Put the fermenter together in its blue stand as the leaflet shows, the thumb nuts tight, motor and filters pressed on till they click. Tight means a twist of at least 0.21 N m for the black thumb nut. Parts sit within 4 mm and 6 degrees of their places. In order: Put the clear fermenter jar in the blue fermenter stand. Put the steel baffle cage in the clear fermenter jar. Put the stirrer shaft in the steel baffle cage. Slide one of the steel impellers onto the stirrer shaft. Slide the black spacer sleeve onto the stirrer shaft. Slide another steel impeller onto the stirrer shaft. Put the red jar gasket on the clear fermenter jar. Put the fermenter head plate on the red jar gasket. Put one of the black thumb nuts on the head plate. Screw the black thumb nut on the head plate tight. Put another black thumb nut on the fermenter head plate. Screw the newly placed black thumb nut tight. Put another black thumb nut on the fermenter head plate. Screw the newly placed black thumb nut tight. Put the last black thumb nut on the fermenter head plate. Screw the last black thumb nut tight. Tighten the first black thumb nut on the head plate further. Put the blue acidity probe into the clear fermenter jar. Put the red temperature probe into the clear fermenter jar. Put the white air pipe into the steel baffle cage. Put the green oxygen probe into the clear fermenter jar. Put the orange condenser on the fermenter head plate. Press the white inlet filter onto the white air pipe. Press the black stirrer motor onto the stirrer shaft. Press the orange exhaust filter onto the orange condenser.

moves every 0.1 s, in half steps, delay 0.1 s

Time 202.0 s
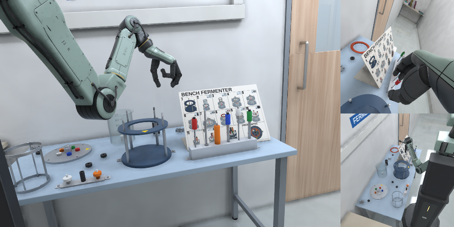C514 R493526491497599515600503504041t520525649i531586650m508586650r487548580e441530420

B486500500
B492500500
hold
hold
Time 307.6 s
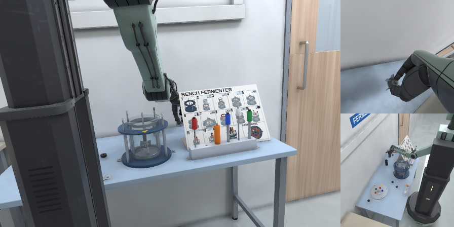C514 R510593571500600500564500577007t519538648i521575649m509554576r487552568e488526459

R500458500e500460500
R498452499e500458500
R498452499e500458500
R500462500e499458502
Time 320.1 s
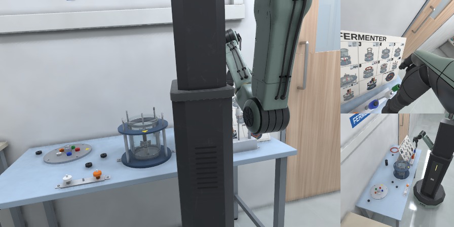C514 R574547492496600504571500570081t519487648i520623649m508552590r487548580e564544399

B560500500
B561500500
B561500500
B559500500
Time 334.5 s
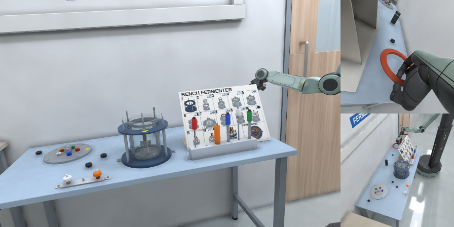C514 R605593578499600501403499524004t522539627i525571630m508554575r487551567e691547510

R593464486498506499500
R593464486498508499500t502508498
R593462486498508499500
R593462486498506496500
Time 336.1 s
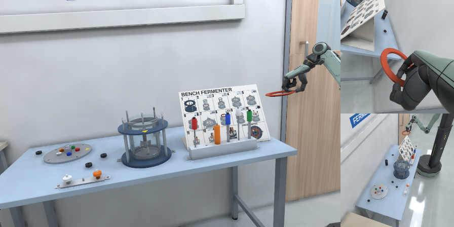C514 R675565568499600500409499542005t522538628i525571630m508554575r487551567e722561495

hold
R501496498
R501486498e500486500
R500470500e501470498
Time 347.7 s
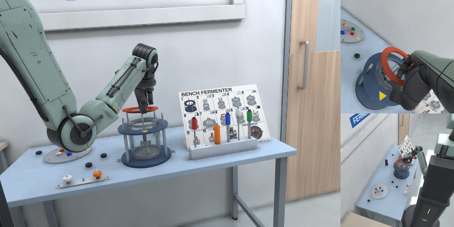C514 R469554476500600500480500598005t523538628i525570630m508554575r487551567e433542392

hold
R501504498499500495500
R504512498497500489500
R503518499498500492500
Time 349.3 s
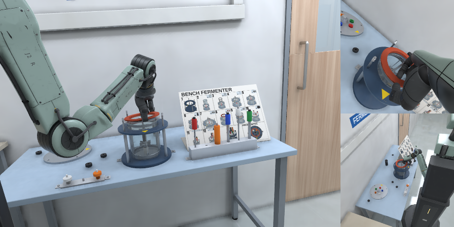C514 R470563477505600502480499598005t523537628i524570630m508554575r487551567e429543387

R501506498504500500500
hold
hold
hold
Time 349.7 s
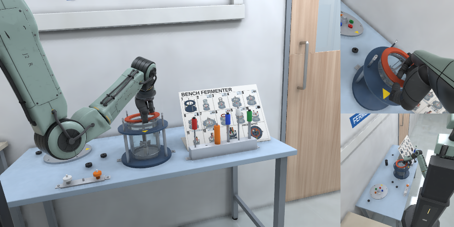C514 R470564477505600505479496598005t524537628i524570630m508554575r487551567e428544386

Rt501505499i501495498
Rt500501500i500499500
Rt500499500i500501500
hold
Rt500499499i500501499
Rt500499499
Rt500494501i499505499m500500501r500500501
Rt500491501i499510500m500499506r500498506
Rt499494500i499509501m500499507
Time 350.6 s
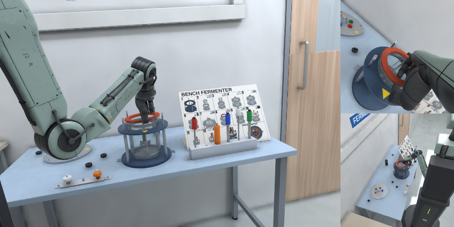C514 R470564477505600505480496598010t524534628i524573629m508554575r487551567e428544386

Rt499499500m500500507r500499506
Rt499503500m500500507r500499506
Rm500500506r500499506
Rm500499505
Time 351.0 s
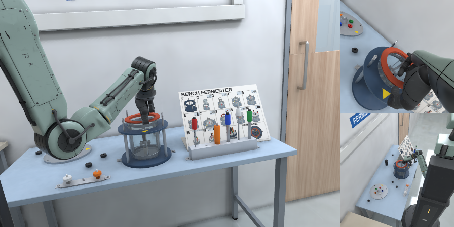C514 R470564477505600505480496598019t523529629i523582630m508553584r487549575e428544386

hold
R500490500
R500472500
R500462500
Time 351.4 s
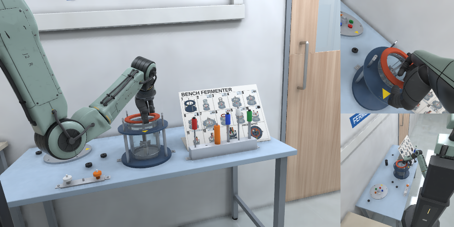C514 R470563477505600505480496598017t522531629i523582630m508552589r487548579e428544386

R500462500
R500472500
R500486500
hold
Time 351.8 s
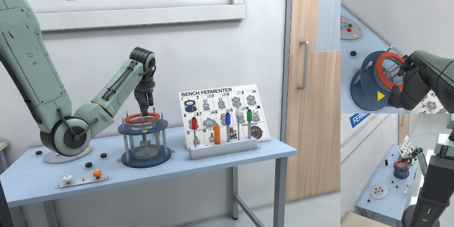C514 R470556477505600505480496598017t522531629i523582630m508552589r487548579e430543389

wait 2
Rt500497504i499505507m499500505
Rt500486515i500518517m498502524
Rt501474519i503532518m498526549
Rt501467514i505533510m500564552
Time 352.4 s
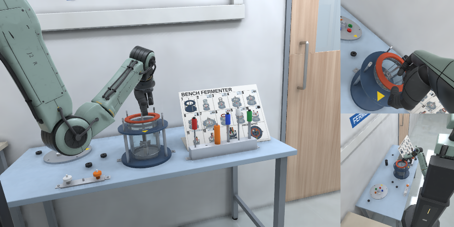C514 R470555477505600505480496598025t523526635i522589639m507551598r487548579e431543389

Rt499470504i506519503m501562534
Rt496482499i505506500m502546510
Ri503504499m501520500
Ri504508497
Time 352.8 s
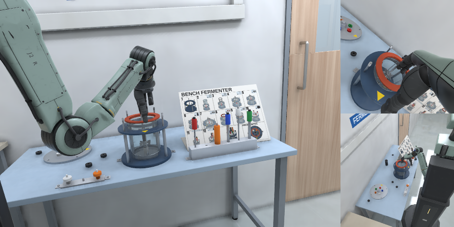C514 R470555477505600505480496598109t522489648i528619651m507617650r487548579e431543389

Ri503510498
R494500499t500506501i502501499m500497500
R473494499t500510501i501496500m500493500
R449490496t500512501i501492500m500490500
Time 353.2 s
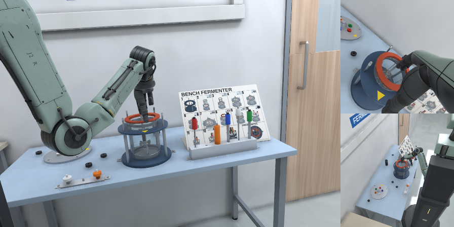C514 R470555476505600505480496598114t519489648i530620650m508625650r487548579e430543389

R426484492t500511500i500490500m500489500
R407482489t500510500i500489500m500489500
R398484493499498502500t500511500i500489500m500489500
R394492500499494502500t500511500i500489500m500489500
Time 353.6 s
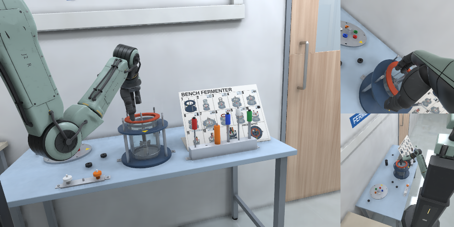C514 R454552475505600505480496598087t519504649i531609650m508611650r487548579e424544384

R395502511499490502500t500511500i500489500m500489500
R396510521499486502500t500510500i500489500m500489500
R402520531501482503500t500509500i500489500m500489500
R407530539500478504500t500509500i500495500m500489500
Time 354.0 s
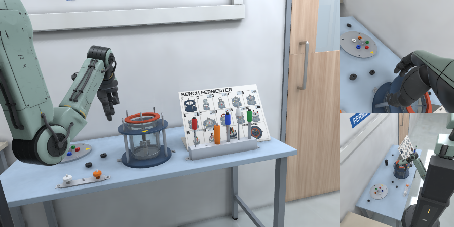C514 R431552476505600504473498596060t519517649i531594650m508597650r487548579e419545380

R413536547498476503500t500508500i500495500m500495500
R417542554498476503500t500502500i500496500m500495500
R418544555500476504500t500498500i500499500m501500500
R418544555501474503500t500504499i500498499m500496499
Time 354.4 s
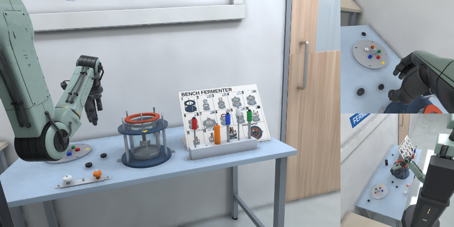C514 R411560486503600503457499590042t519526649i531587650m508588650r487548579e418545385

R418542555501474503500t500502500i500499500m500499500
R418542555501474503500t500503500i500498500
R418544555501474503500t501508499i499495500m500496500r500500498
R418544555501476503500t500502500i500499500m500499500r500500501
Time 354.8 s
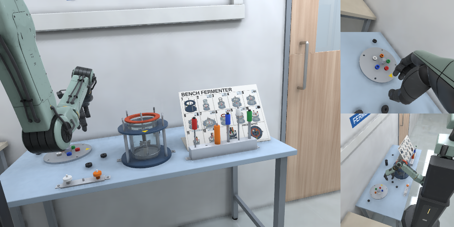C514 R392570498502600502440500580039t519527649i531585650m508585649r487548579e415543395

R418542555501476503500t500498500i500502500m500501500r500500501
R419542553499476502500
R422540552499476502500
R431536548501478503500
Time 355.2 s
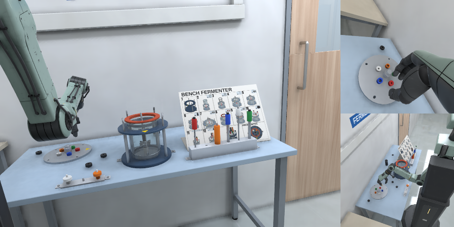C514 R373580509501600500426501568038t520528648i531585650m508585650r487548580e411538409

R447528537501484503500
R465518526501488503500
R483508513
hold
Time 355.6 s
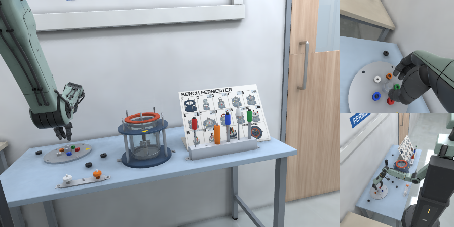C514 R361586517501600499418501557039t519527648i531586650m508586650r487548580e406533420

hold
hold
hold
hold
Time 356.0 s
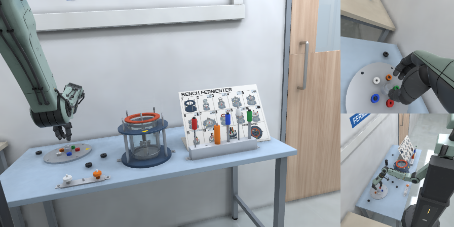C514 R360586517500600500417500556039t519527648i531586650m508586650r487548580e406532421

R502500501
R502500501
hold
hold
R500516500
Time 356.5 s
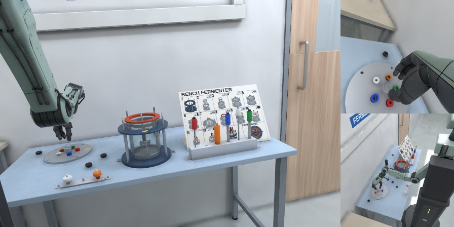C514 R360586518500600500417500556039t519527648i531586650m508586650r487548580e406532421

R500532500
R500540500
R500542500
R500544500
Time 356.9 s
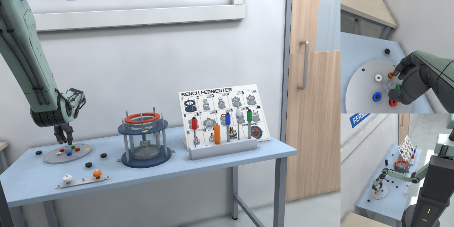C514 R360594518500600499417500556039t519527648i531586650m508586650r487548580e406532421

R500540500
R500532500
R501524498
R501512498
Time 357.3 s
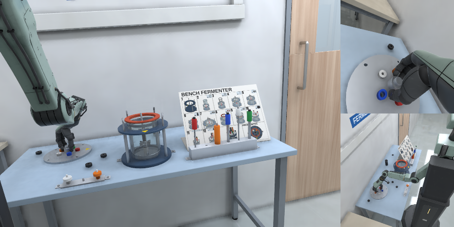C514 R360602518500600500417500556038t519527648i531584649m508586650r487548580e406532422

hold
Ri500503501
hold
Rt500501500i500502501m500499500
Rt500505500i500498500m500496500
Ri500496500
R499502502t500504500m500496500
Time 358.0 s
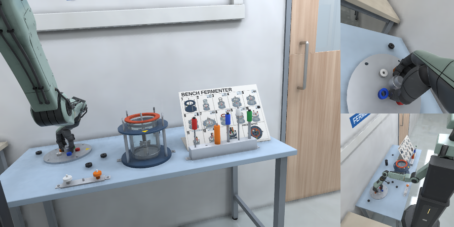C514 R360603518500600500417500556036t520528648i530583650m508584650r487548580e406532422

Rt500504500i500496500m500496500
Rt500499500i500501500m500496500
Rm500496500
Rt500507499i500496499m500498499r500500499
Rt501519495i499490498m500492497r500500497
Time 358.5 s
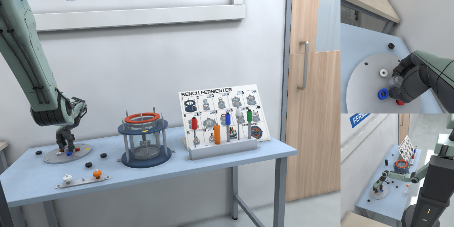C514 R360603518500600500417500556030t520530649i530580650m508579650r487548580e406532422

Rt502521494i499490497m500491496r500500496
Rt502522494i499490497m500490496
Rt502523493i499489497m499489496r500500497
Rr500500497
Rt502524493i498488497r500500497
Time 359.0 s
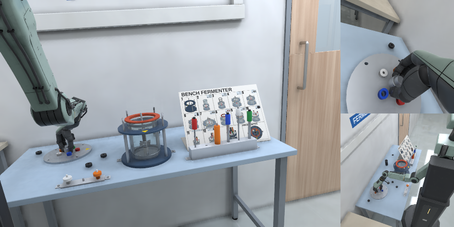C514 R360603518500600500418500557026t520533648i531579649m508579649r487548576e406532422

Rr500501497
Rt502525492m500488495r500501497
Ri498487496r500501497
Rt502526491r500501497
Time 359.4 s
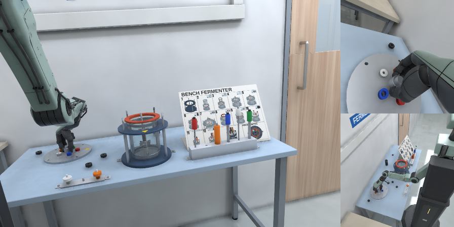C514 R360603518500600500417500556026t520533648i531579650m508579649r487549571e406532422

Rt502527491
Ri498486496m499487495r500501498
R500498500t503528491r500502498
R500494500
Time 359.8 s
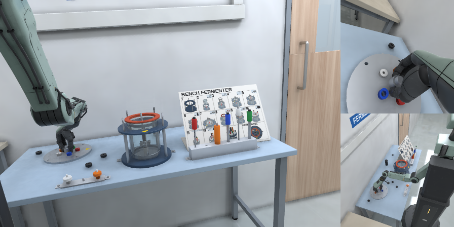C514 R360603518500600500418500557026t520534648i531578650m508579649r487551568e406532422

R500492500t503529490i498485496
R500488500t503531489i498484495m500485494
R500484500
R499480502
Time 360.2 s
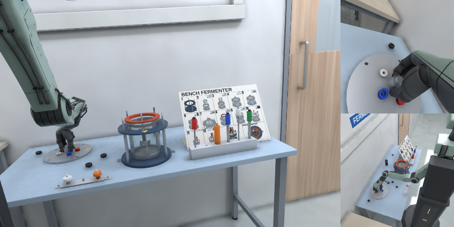C514 R360603517500600499417500556025t520534648i531578650m508579650r487552567e406532421

R499478502
R500476500
R500466500
R500456500
